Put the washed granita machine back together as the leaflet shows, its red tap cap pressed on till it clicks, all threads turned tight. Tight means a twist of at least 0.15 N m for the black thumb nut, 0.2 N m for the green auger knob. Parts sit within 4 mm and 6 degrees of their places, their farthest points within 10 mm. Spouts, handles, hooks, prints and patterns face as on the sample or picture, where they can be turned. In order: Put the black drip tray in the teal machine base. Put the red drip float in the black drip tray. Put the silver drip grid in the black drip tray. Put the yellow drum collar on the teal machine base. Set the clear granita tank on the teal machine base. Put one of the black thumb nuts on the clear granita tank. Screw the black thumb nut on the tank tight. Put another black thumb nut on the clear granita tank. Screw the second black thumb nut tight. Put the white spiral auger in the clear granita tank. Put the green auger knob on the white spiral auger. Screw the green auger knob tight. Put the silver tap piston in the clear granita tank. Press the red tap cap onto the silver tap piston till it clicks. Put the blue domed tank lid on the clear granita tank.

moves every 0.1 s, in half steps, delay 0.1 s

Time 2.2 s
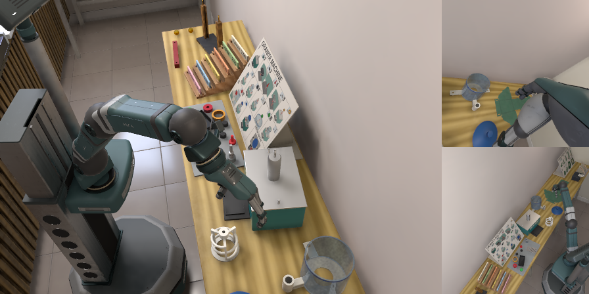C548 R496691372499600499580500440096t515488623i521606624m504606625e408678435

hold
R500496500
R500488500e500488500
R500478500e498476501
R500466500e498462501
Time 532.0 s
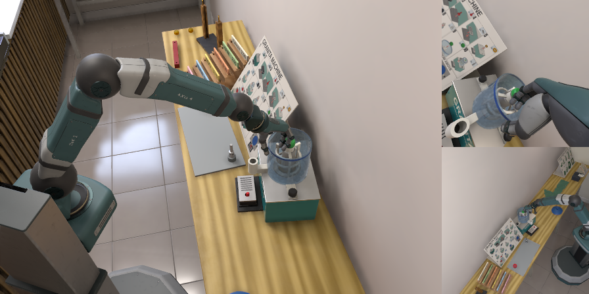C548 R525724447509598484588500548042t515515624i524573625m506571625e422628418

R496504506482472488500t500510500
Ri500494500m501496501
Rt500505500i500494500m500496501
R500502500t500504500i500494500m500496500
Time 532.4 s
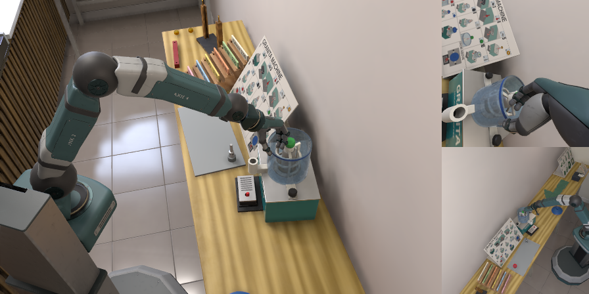C548 R525725447519595476579500561028t515525624i524568626m507567625e422628418

Rt500504500i500494500m500494500
Rt500505500i500494500m500494500
Rt500505500i500494500m500495500
Rt500500499i500494500m500494500
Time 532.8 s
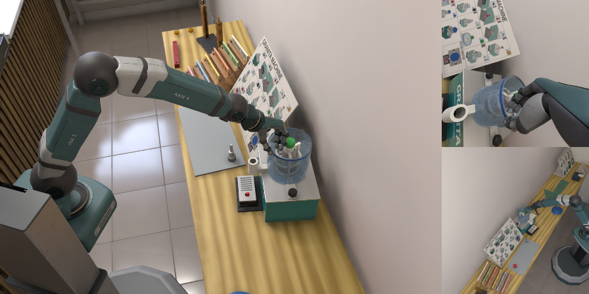C548 R525725447519595476579500561018t515529625i524561626m507561626e422628418

Rt500499500i500494500m500494500
R502500499501502502500i500494500m500494500
R502500499507512506500i500494500m500494500
R504498498515522511500t501511498i499494498m499495498
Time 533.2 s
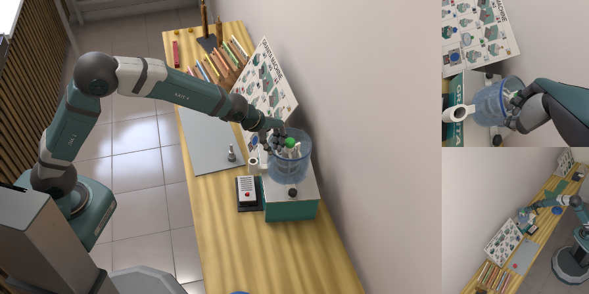C548 R525725447518595476579500561011t515529625i524554626m507554626e422628418

R504498498518528512500t502525492i497489495m499490494
R503498497520530511500t504537484i495484492m498485490
R504498498521530508500t505538481i496486492m499486491
R506500499518528507500t505535483i496488494
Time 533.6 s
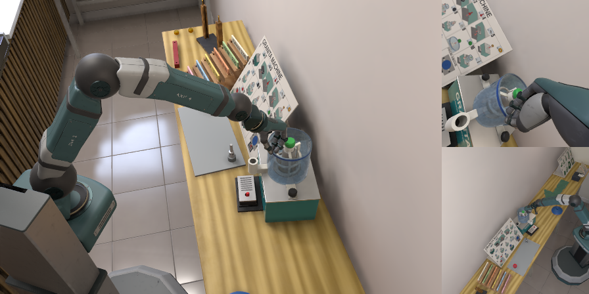C548 R524725446507599486589500546000t514535624i522545623m506546622e423629417

R506504499510518504500t505529485i497491495m499490494
Ri497490495
Rt506529484m499490494
R503504503500500500500
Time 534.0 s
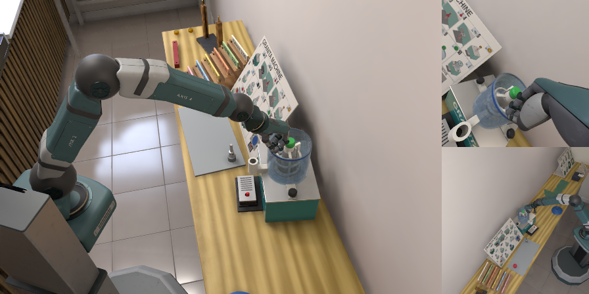C548 R525724446502600494594500534000t513540622i522543622m505545621e423629417

hold
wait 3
Rt506526486i497491495m498491495
R501502502t505519490i498495497m498495497
Rt504512494i500499499m498499499
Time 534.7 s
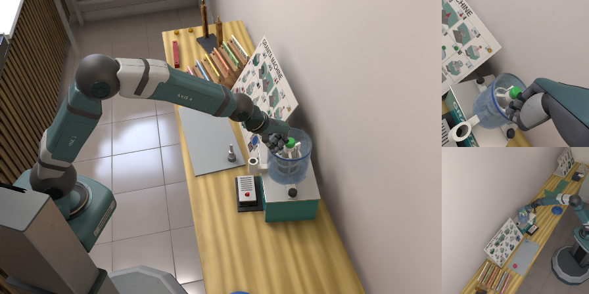C548 R525724446502600494594500534000t514540622i522544623m506545622e423629417

Rt503504498i502502501m499502502
R503500501t503495501i502505502m502507504
Rt502494501i502505502
Ri501505502m500506503
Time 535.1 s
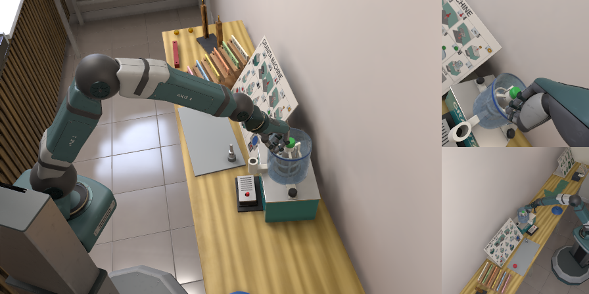C548 R525724446502600494594500534000t514539622i524547624m504547623e423629417

R500500500t501490502i502512502m501512502
Rt500484502i502519501m501520501
Rt500484502i500520500m501519500
R499502503495490498500t500489501i499515500m501514500
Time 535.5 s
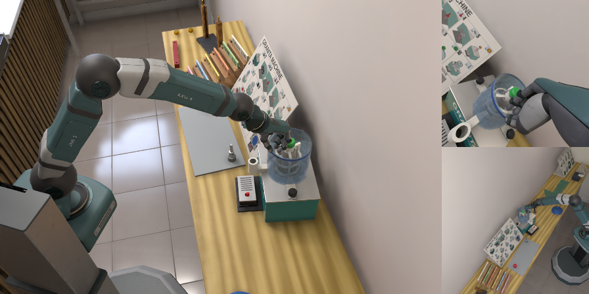C548 R525724447502600494594500534014t515530623i526558627m505560626e423629417

R497502503483474492500i498508499
R495504504475460487500t500498500m500503500
R495502504471456482500t500500501m500501499
R496504506477464486500t500507500i499494500m501495500
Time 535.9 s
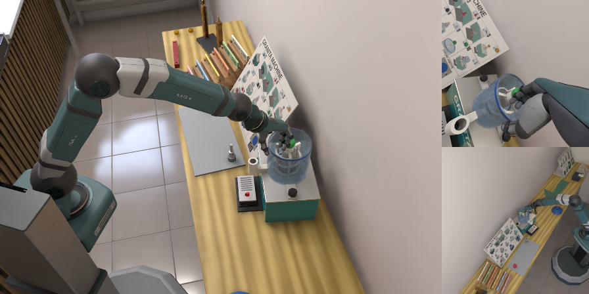C548 R525725446509598484588500548038t515520624i524573626m506572626e423628417

R499504507486480493500t500506500i500495500
Rt500506500i500494500
Rt500505500i500494500m500495500
R500502500t500504500i500494500m500495500
